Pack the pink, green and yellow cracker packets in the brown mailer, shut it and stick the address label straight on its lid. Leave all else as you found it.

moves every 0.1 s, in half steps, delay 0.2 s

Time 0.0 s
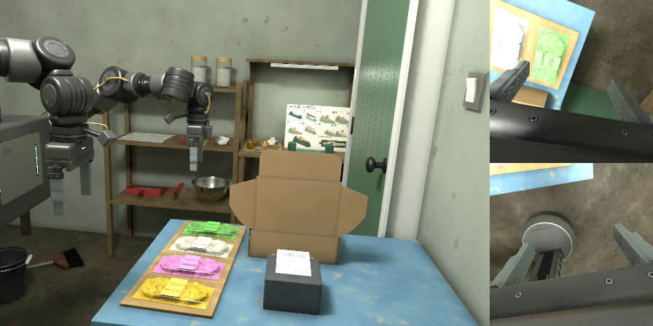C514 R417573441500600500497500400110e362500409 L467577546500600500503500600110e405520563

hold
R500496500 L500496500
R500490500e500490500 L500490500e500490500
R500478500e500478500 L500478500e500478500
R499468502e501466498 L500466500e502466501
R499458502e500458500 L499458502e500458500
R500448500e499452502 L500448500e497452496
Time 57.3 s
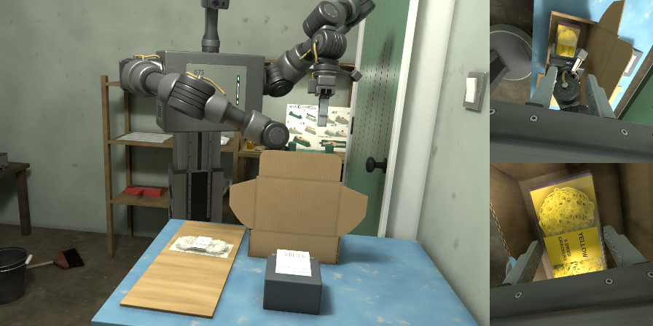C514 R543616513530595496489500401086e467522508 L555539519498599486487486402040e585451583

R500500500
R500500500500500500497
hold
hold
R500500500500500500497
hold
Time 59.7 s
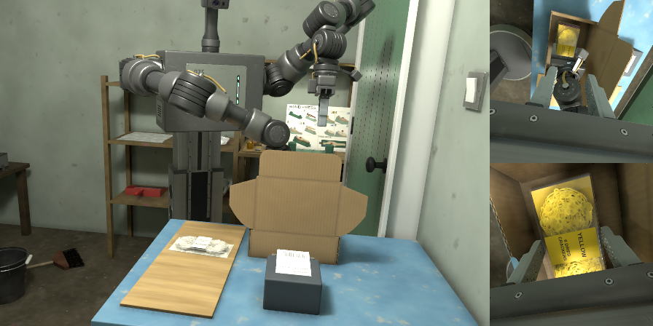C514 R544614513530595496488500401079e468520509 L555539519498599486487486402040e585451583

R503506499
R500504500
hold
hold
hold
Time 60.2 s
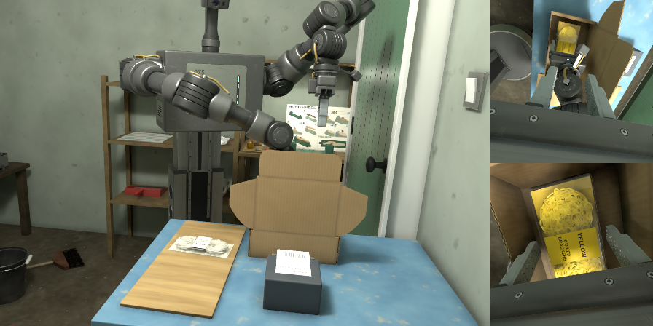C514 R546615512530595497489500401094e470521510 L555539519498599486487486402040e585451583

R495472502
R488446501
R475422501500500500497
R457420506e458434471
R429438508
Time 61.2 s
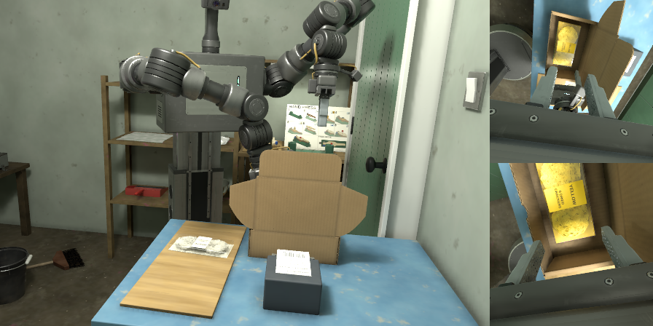C514 R524597515531595496488499401076e453507499 L555539519498599486487486402040e585451583

R388486513
R395490507501500498496
R410488497500500491500
R428486488497500483497
R446484479498500477500
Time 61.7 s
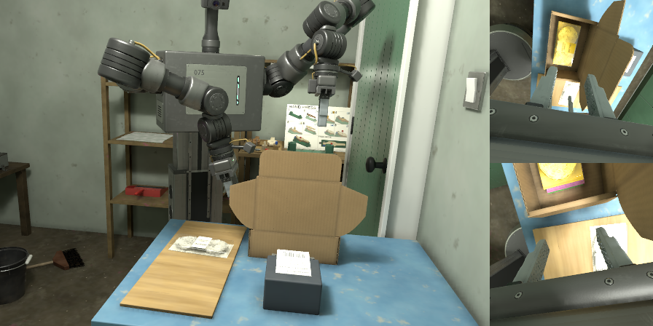C514 R497594517532595496489500401067e429503492 L555539519498599486487486402040e585451583

R460484472498500472500
R470484466498500468500
R476482462497500465496
R480482457496500463500e368554530
R484480455495500460500e375556540 L495500497
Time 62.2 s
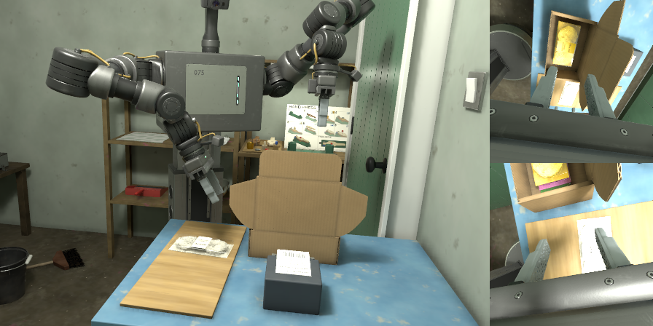C514 R486590511552585494489500401060e399509491 L555539519498599486487486402040e585451583

R487480454496500458500e387554546 L476502482503500499500
R488478452496500458496 L451506459507500499500
R488480450495500460500 L426508438510500498500
R490482447494500462500 L411512426512498499500
R500482445495500464500 L406510424512498499500e386520419
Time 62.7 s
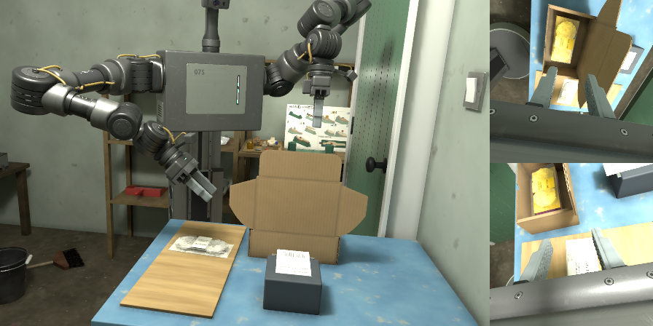C514 R483585500577563492489500401056e370522500 L549539514499599489487489401040e580451578

R512484442497500470500 L409510426512498499500e379524424
R529488445498500481500 L420508435509500500500e386528437
R538494452 L433508446507500499500
R530498470 L460506468
R515498487 L485502486
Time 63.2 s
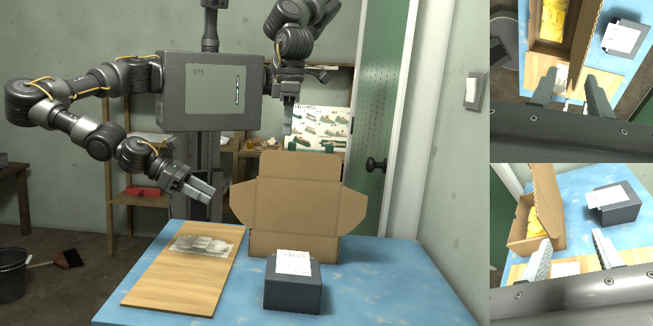C514 R485582486590542490489500401056e363529505 L528542497500600499488499401040e554457558

hold
hold
hold
hold
hold
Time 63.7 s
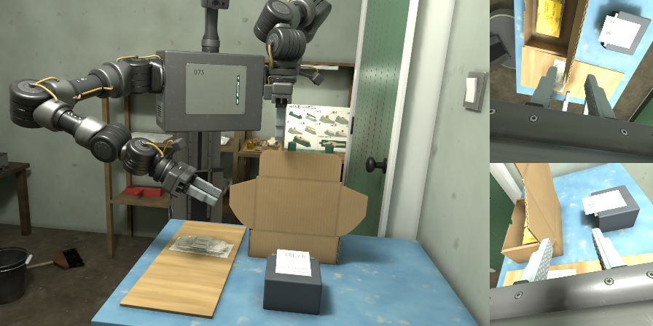C514 R488581484590542490489500401056e367530503 L524542494500600500488500401040e546459555

R498502499 L501502498
R500502500 L501500498
hold
hold
hold
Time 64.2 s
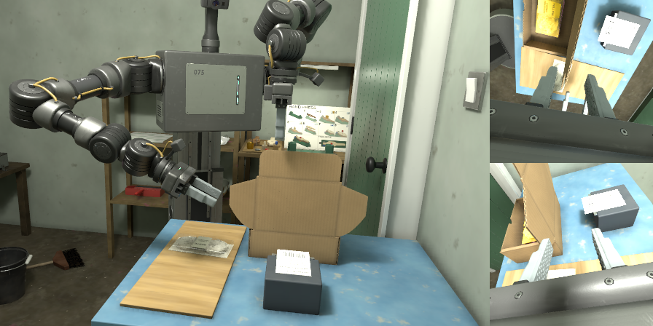C514 R488582483590543490489500401056e367530503 L524542493500600500488500401040e546460555

R519498502 L499530502502500501491
R539498506 L496560503502500501482
R554500508 L495580502
R552500507e545502480 L498576499
R533500505 L497550501
hold
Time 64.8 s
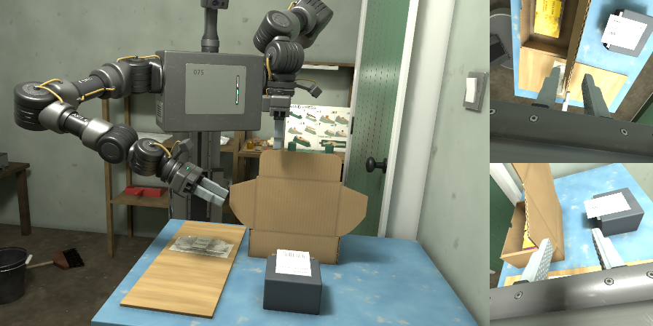C514 R494582484590542490489500401056e372531501 L524551493500600500488500401024e547465552

R499498502
L496498503498500499478
hold
hold
hold
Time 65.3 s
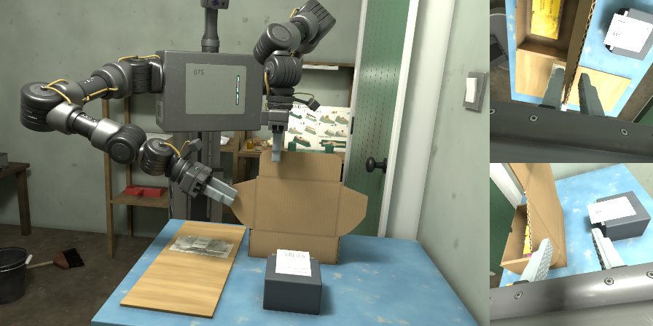C514 R498581485590542490489500401056e376531499 L523558494500600500488500401022e549468550

R501500503
R502500514
R506500529
R513500542
R521500548
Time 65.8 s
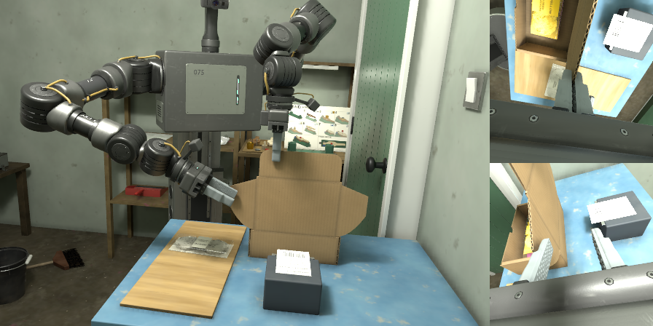C514 R498581485590543490489500401056e376531499 L523558493500600500488500401002e549468550

R534500549500500500500
R543500545
R551500533
R558500523500500500493
R559500511e561502483
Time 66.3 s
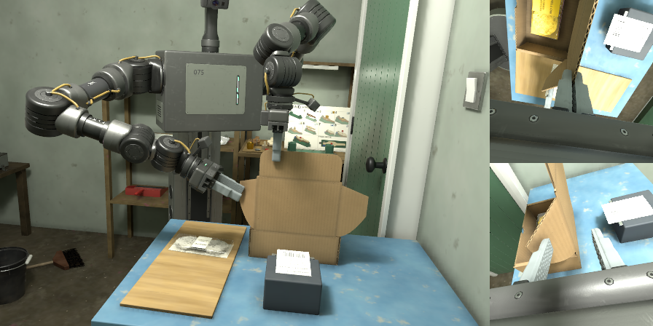C514 R503581496590543489488500401056e380534498 L523558494500600500488500401002e549468550

R561500502500500500479
R561500489
R559500484500500500474
R550500479
R538498485
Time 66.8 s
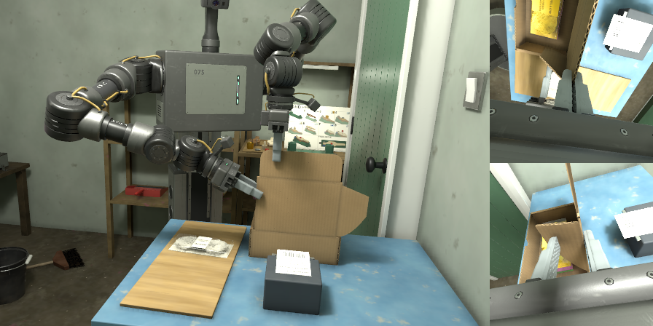C514 R517582498590543489488500401035e394536494 L523558493500600500488500401002e549468550

R524498492500500500485
hold
R506498501
hold
hold
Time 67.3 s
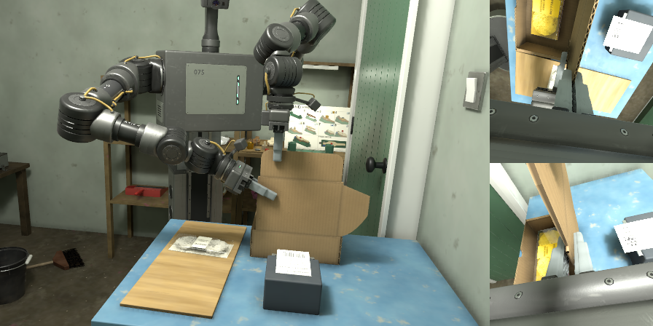C514 R524582494590543490489500401009e401536493 L524558494501600500488500401002e549468550

hold
L500500500500500500500
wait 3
L500500500500500500500
hold
hold
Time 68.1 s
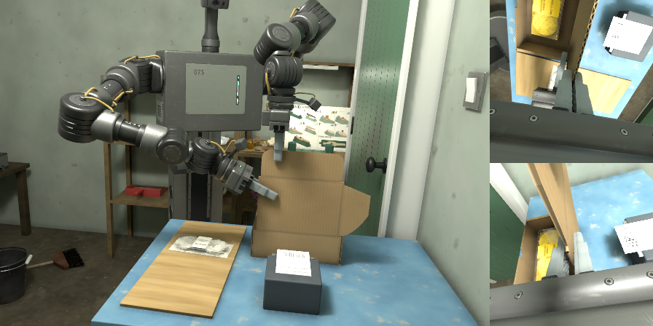C514 R525582494590543490489500401009e401536493 L524558493501600500488501401002e548468550

hold
hold
L499500502500500500520
hold
hold
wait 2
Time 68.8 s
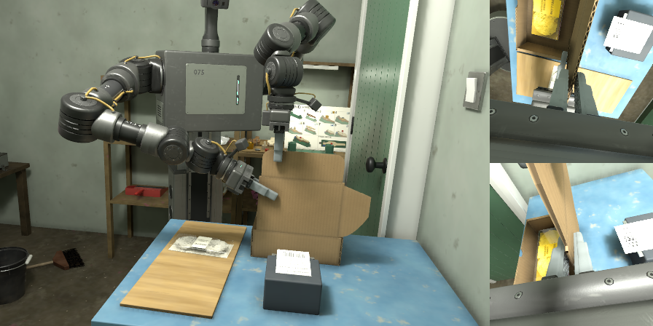C514 R525582495590543490488500401009e402536493 L524558493501600501487501401017e548468550

hold
L512498499498496504506
L533496496497492505500
L564496491497486510509
L592496489497484512500
L608498487498480514504
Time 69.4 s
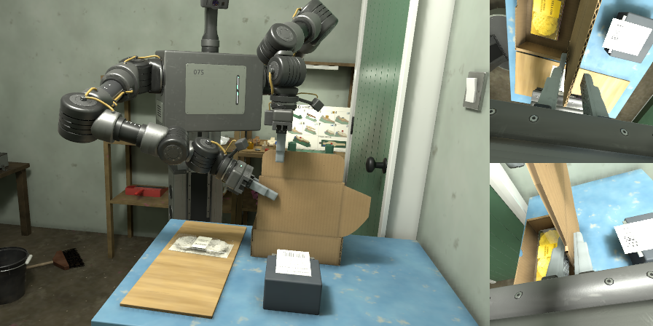C514 R525582494590543489488500401009e402536493 L526558493499600500490500401028e551468551

L612500487499476517500
L612506487499472520500
L611510486500470522500
L605518488500470524503
L596526488499472521500
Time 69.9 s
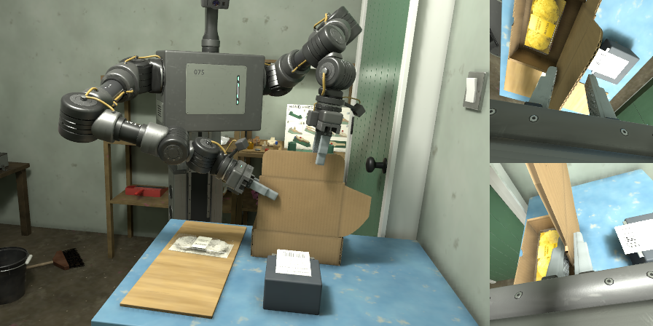C514 R525582495590543489488500401009e402536493 L551557490486599497508498400041e571473555

L572546492499476517500
L542570496498482513500
L513588504499488506500
L498588513500488500500
L495568524499484493503
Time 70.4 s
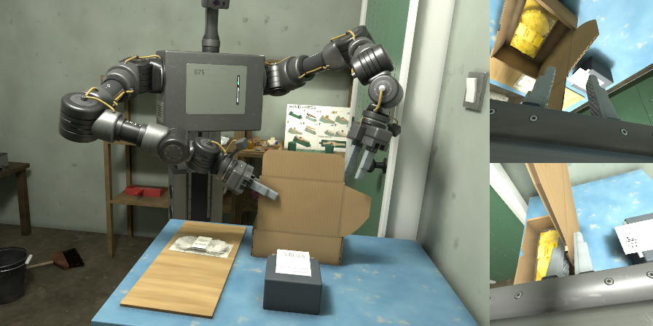C514 R525582495590543489488500401009e402536493 L572567488471595492529501404044e585485558

L499536539499476484500
L501512549498472477504
L499504553497470474500
L489506550494472475500
L478508547491474478500
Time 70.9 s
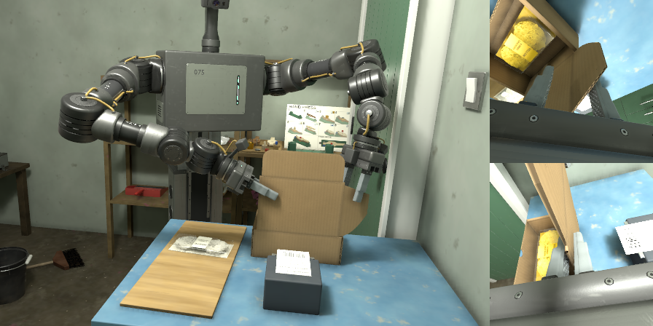C514 R525582495590543491490500400009e402536493 L572581495481597487545497411049e594491563

R499500493501506498500 L461508539485480480505
L449508533481490484500
L440506520479500488503
L436506509480510491500
L440504496479520492500
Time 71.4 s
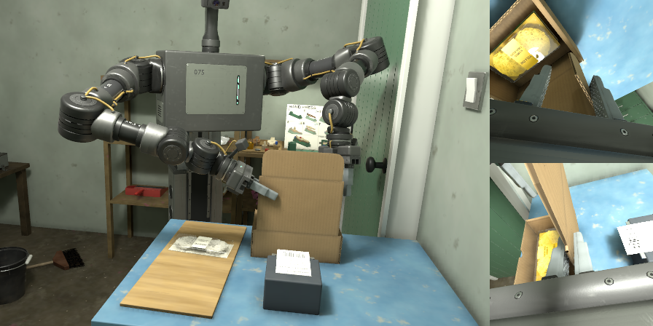C514 R525582495590543492491500400009e402536493 L566583505503597475559478422055e597489566

L450504485479528492500
L467504476481528493504e495506493
L479504474483526494500
L491500487492514498500
L504496506504494502500
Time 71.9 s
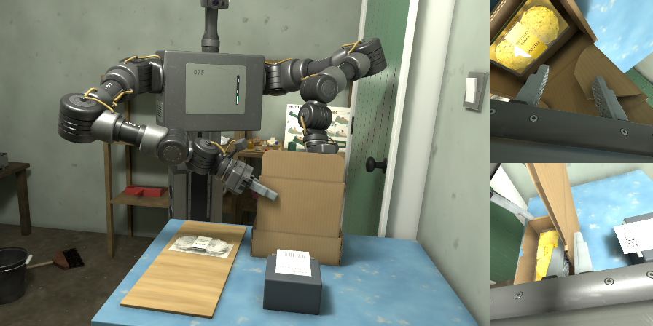C514 R525582494590543489488500401009e402536493 L553584503505591458544460420062e594491563

L519492520514480507495
L532486526521472508500
L541474522523476509489
L545458513522484506500
L534432507515500501489
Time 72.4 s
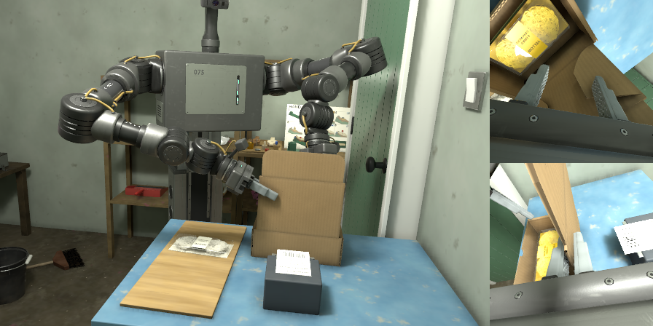C514 R525582494590543489488500401009e402536493 L555583504504592462549465420057e595489564

L508404506506518496500e492432525
L488390507501530494491e488422530
L480394508499532493500e486426529
L485422508499526493500
L494458504
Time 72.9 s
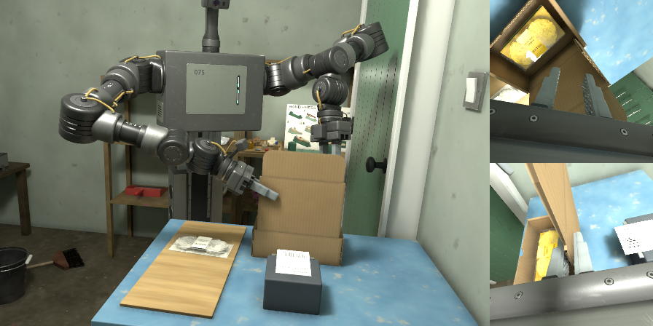C514 R525582494590543490488500401009e402536493 L561565506503596471546473415031e595476571

R500500500
hold
hold
hold
hold
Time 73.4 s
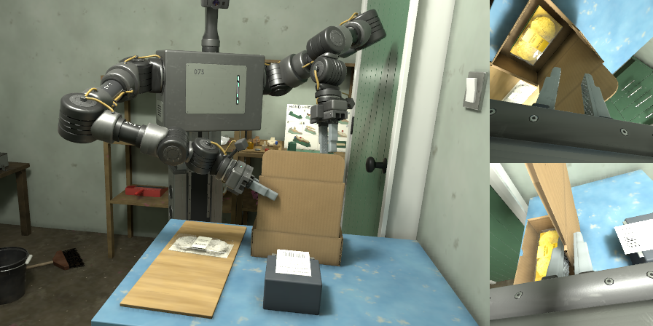C514 R525582494590543490488500401009e402536493 L559554507503595470535471411031e594470573

L498498504
hold
hold
hold
R502498505495500502500 L475474501501514498485
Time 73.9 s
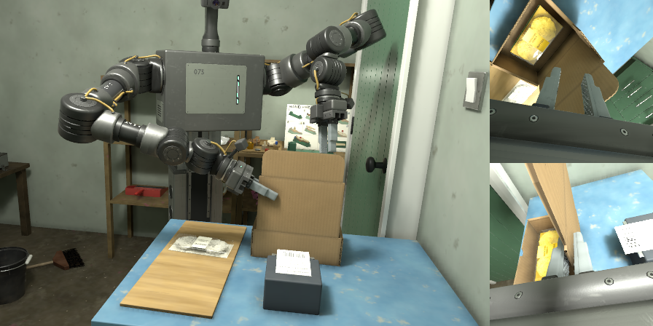C514 R525582494590543490488500401009e402536493 L559554508503595470535471411031e594469573

R501500512488500503500 L449450500504528495470
R501500521477500502500 L423448499503536493500
R500502527470500503500 L412470498503536495500
R502506532464498505500 L415488497501536494500
R506508534462498506500 L428498497500536496500e456488477
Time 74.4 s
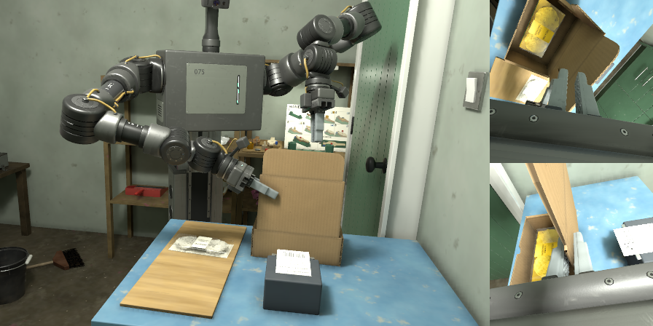C514 R526582497589542485488489401009e402537494 L548547507501596472518472406005e589465572

R506512534459498507500 L450506498500536496500
R507512532459500507500 L467514504500534496500
R506516534460498505500e522544515 L486528511501522498500
R505518531460498505500e522552519 L497544521
R506520529460498505500e524560525 L505558536
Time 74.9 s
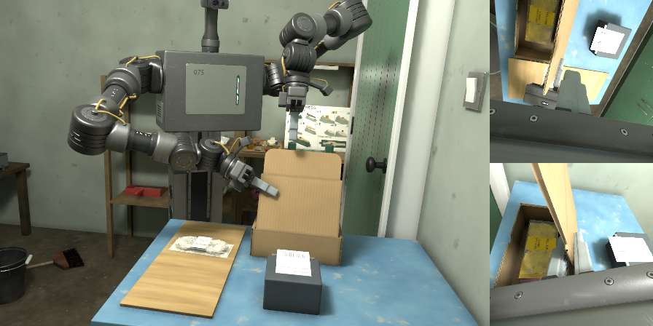C514 R527584505587539471489457410009e407544495 L534548507497596473488472405000e580462567

R504526529459500507500e525570532 L509568555500500500500
R504522524462500506500 L512572577
R502520519467500504500 L512568586
R501514512 L508544562
R502504505493498501500 L503518526
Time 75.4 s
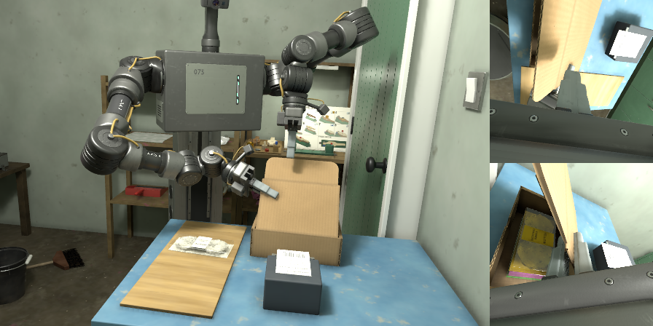C514 R527589511586532459492430429009e412558501 L536563520496596473487473405000e585469566

hold
R500500500
R500500500498500499500
hold
hold
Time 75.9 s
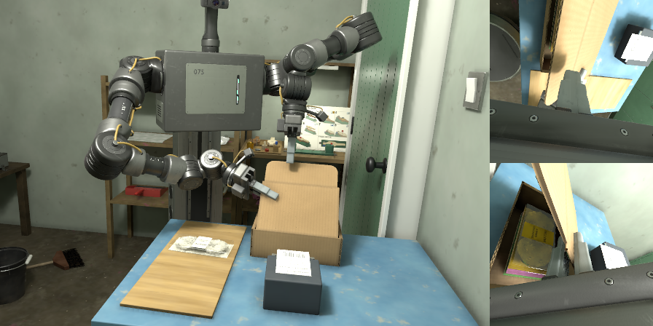C514 R528590512586530458493426433009e414562504 L536567525496596473487473405000e589472567

hold
L500500500
hold
L502502501
hold
R500498500
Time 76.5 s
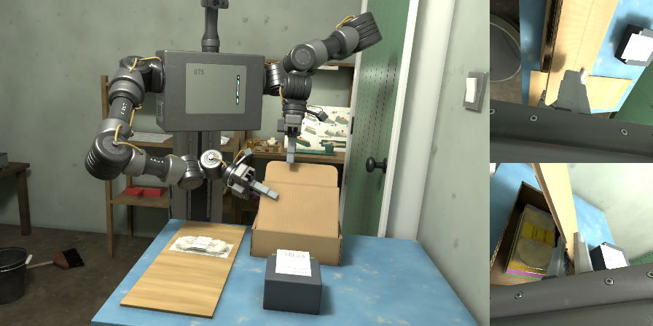C514 R528590512586530458493426433009e414562504 L536567525496596473487473405000e589472567

hold
hold
L501518516
L503536530
L504552537e509530491
L505556531e506534487
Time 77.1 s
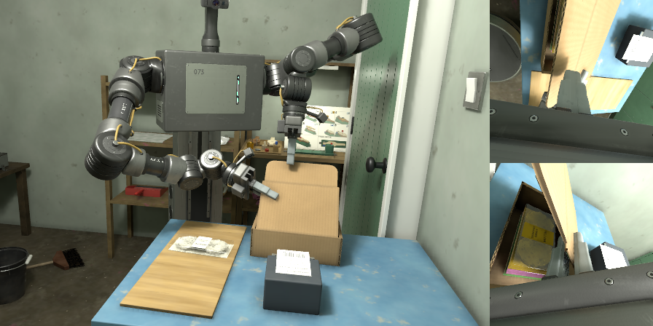C514 R528590512586530458493426433009e414562504 L537569527496596473487473405000e589473567

R500498500498500499500 L504564529e506544483
R499498502498500499500 L504570524e505554480
R499500502496502498500 L504572520
R500500500496502498500 L504568515
R500500500496502498500 L500558500
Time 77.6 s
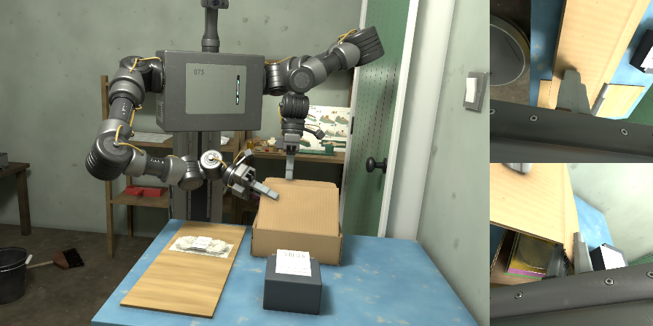C514 R528590513586530458495424435009e414563504 L537583533496596472487472405000e591482564

R500498500496502498500 L498552486
R499502502494502499500 L496542476
R500504504489502499500 L496538476
R503508508482500500500 L498532481
R503512512479500501500 L500528487
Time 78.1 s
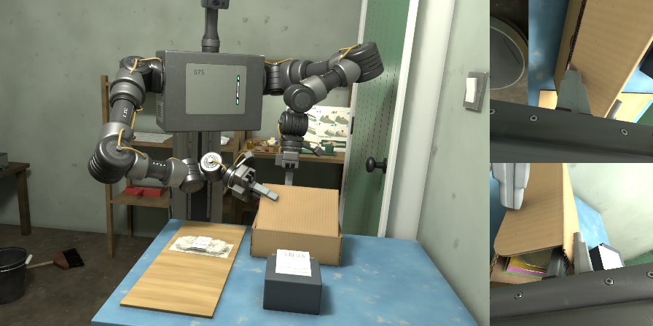C514 R528591513585528456495421439009e415565506 L537595531496596473487472405000e591494560

R503516512478500500500 L499524493
R502518514477498502500 L499520497
R502520514477498502500e514524522 L499518502
R500520513479498503500 L500514504
R501516512485498504500 L503496512
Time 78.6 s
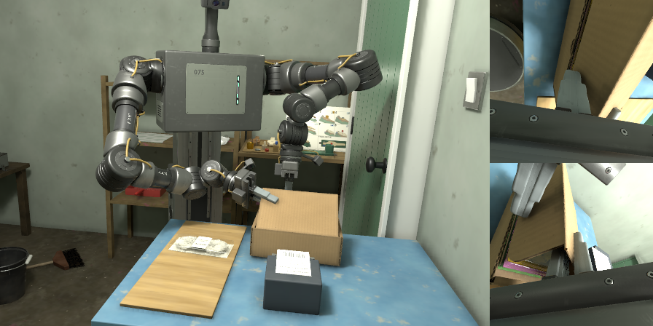C514 R528594515584521450496411455009e418573512 L537601530496596474487473405000e590500558

L505474518
R500506504497498501500 L507448512e507452514
R498504504 L512434499e506436520
L513436482
L515448469
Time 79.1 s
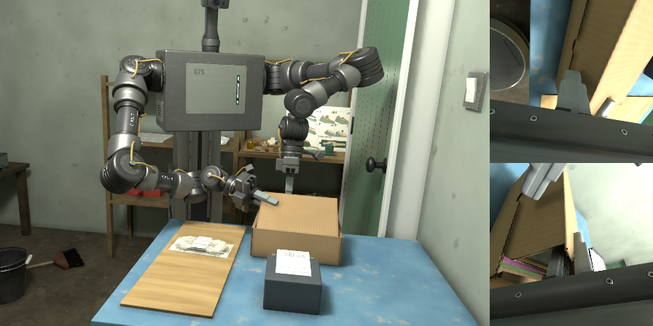C514 R528597516584518450497407462009e420576515 L538596532496596473487473405000e592497559

L515474454
L517496446
L511514459
L504520478
hold
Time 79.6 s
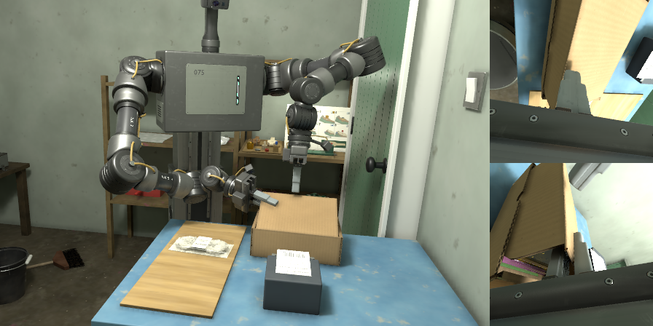C514 R528597517584518450497407462009e420576514 L542589523496596473487473405000e593489563

L500506500
hold
hold
R500500500500500500507
R497500501500500500510
R495500502498500499507
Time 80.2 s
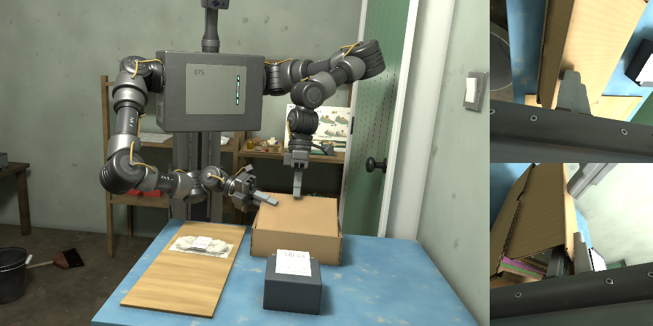C514 R528597517584518450497407462009e420576514 L542591521496596473487473405000e593492562

R493498501
R481498502
R467498504
R449500509501502498504
R437500512501502498503
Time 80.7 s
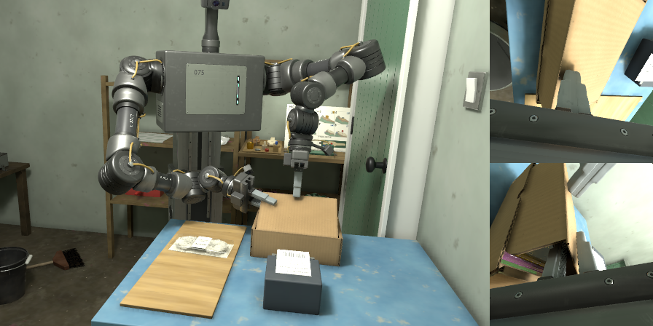C514 R527597517585518450497407463016e418577515 L542591521496596473487473405000e593492562

R429494515502502496500e429516519
R424484515504500495500e419512521
R415468519511500496495e413502516
R410454521517500497491e409496514 L499502502
R417450520517500497500 L499514506
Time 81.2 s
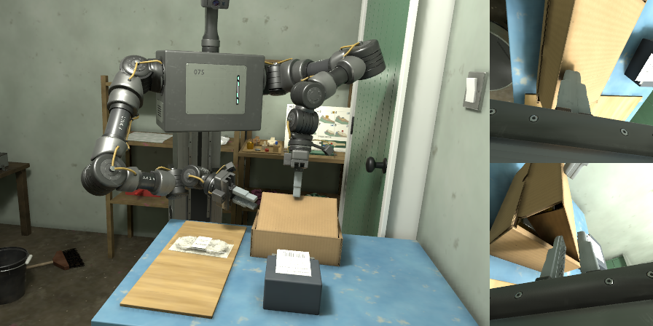C514 R511596519584517449495408461019e404580518 L542591521496596473487473405000e593492562

R435458515514500498500 L501530512
R464476510 L502546514
R488492503503500499500 L503554512
L503554508e498538490
L502548505
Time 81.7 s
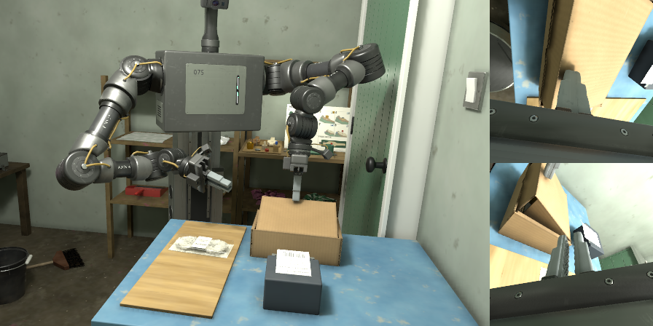C514 R494586524585522452494413451009e386578521 L542596523496596473487473405000e593496561

L501536503
L501526503
L499514502
hold
hold
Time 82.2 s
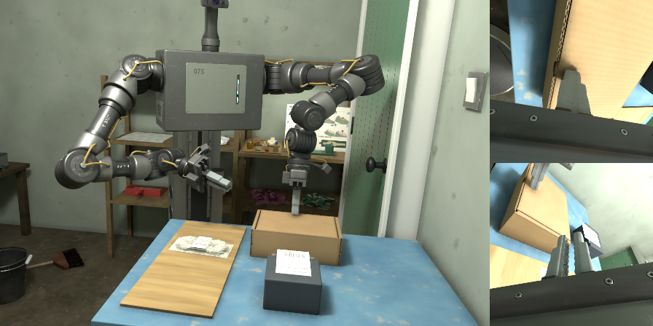C514 R494586523585521452494413451009e386577521 L543606524496596473487473405000e594504560

L495470496496500500510
L494442484490498497517
L496436452479494492500
L500454420472490484508e456468472
L501468396467488480500e439480460
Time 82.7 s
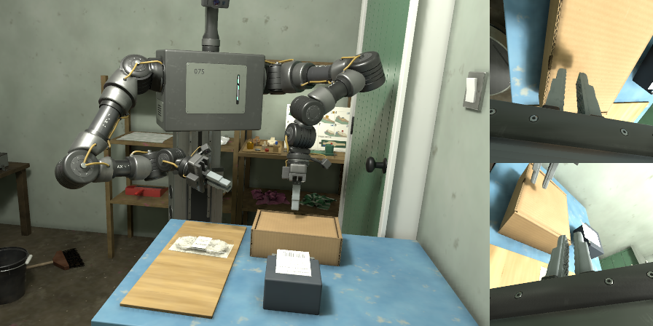C514 R494586523585522452494413451009e386577521 L542600522497595469487468406017e593501560

L502474385467488480505e430490456
L499482386469488481500
L491492394473488483500
L474512401479490488500
L461532406485492495500
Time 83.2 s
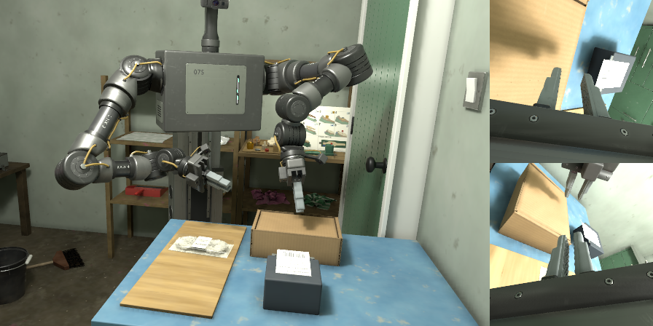C514 R494586523585521451494413451009e386578521 L542593497515583446489447416029e580497551

L463546411485496499500e441558470
L475546422481498502500e458554480
L489530453486500502500e479536488
Le497518496
L501500498
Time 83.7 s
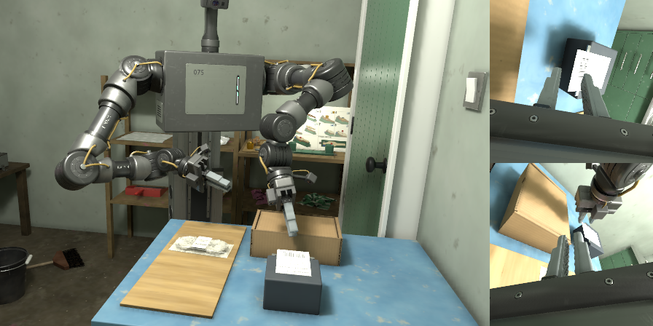C514 R493586523585522451494413450009e386578521 L535601475521574436492436424029e565508543

hold
hold
L498514490503500499500
L496526480507500499500
L495528473504500500500
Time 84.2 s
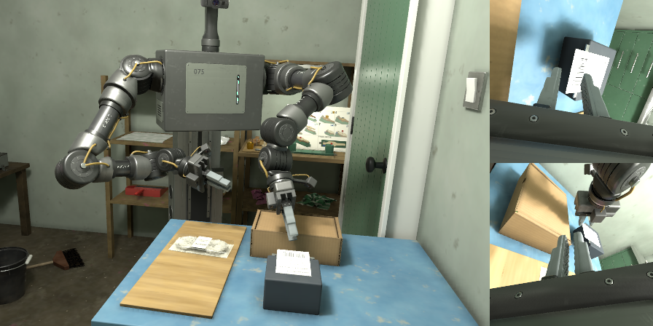C514 R494586524585521452494413451009e386577521 L535602474520573435492435424029e564510543

L497518470500500500497
L497510470493500501500
L497500470490500502480
L497486474491500500500
L497478479496500500488
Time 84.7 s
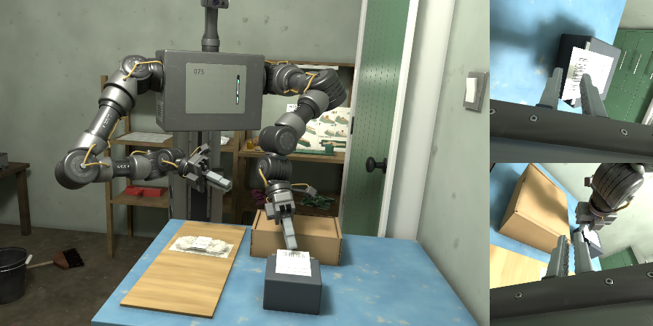C514 R494586523585521451494413451009e386577521 L534607467520573435492435424019e560515541

L499484484
L499502497
hold
hold
hold
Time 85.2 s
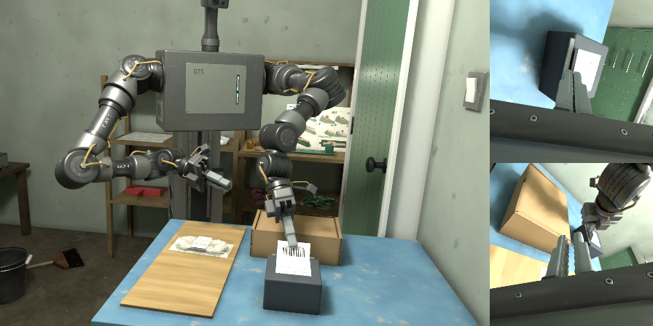C514 R494586524585521452494413451009e386577521 L534603464520571433492433426000e560514541

hold
L501492507
R501496498500500500497 L502476514502500501500
R503482499502500501500 L504448529507500499500
R508468497505498503491e507492486 L507424537512500499500
R523476489512492508500e513450444 L522416542
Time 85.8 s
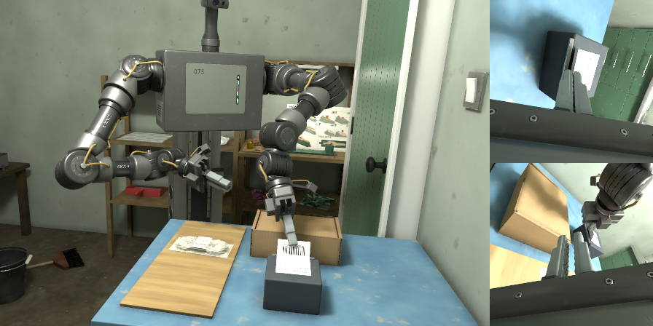C514 R494586523585522452494413450009e386577521 L534601465520571433492433426000e561513541

R534494474518486513500e518390402 L542424542504502500500
R541512464523484517500e521344386 L564440542495502502500
R540522462524486518500e527322393 L576454541488502503500
R540524464525484521500e540314411 L572466550484502501500
R540526464525484521500e550330433 L555472557486502502500
